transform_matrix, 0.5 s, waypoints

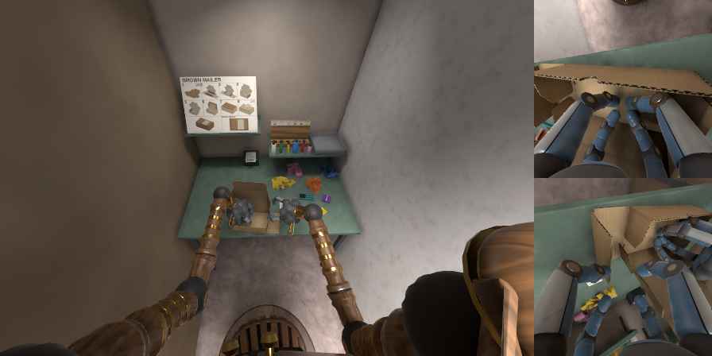R 635 -156 116, 57 36 -74, 62 40 68, 69, tips 0 -43 178, 46 0 179, 0 46 179, -45 0 178. L 664 28 25, 3 -35 -94, -49 81 -32, 20, tips 0 18 177, 21 0 179, 0 -21 179, -20 -1 179. Base. Head -8 47. Camera 111 -12 973, 67 -10 -74, -14 -99 0
right matrix: -0.536 0.620 0.572 0.635 0.844 0.396 0.362 -0.156 -0.002 0.677 -0.736 0.116; gripper: 0.069; thumb: 0.000 -0.043 0.178; index: 0.046 0.000 0.179; middle: 0.000 0.046 0.179; ring: -0.045 0.000 0.178
left matrix: -0.871 -0.490 0.030 0.664 -0.468 0.811 -0.351 0.028 0.148 -0.320 -0.936 0.025; gripper: 0.020; thumb: 0.000 0.018 0.177; index: 0.021 0.000 0.179; middle: 0.000 -0.021 0.179; ring: -0.020 -0.001 0.179
base: 0.000 0.000 0.000
head: -0.145 0.828

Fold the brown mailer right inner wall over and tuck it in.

right matrix: -0.515 0.606 0.606 0.597 0.846 0.471 0.248 -0.211 -0.136 0.641 -0.756 0.106; gripper: 0.072; thumb: 0.000 -0.046 0.179; ring: -0.046 0.000 0.179
left matrix: -0.867 -0.498 0.024 0.660 -0.472 0.804 -0.361 0.027 0.161 -0.324 -0.932 0.012; gripper: 0.044; thumb: 0.000 0.043 0.186; ring: -0.020 0.000 0.179
base: 0.000 0.000 -0.001
